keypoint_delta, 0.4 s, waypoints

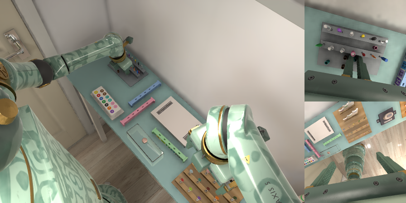R 127 565 155, 0 100 0, 48 0 -88, 110. L -113 913 691, 16 98 13, 68 -1 -73, 11. Base. Camera 932, 1 87 50, 100 -1 0

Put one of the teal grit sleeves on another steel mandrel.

R500500500 L500500500495501506504501496 B500500500
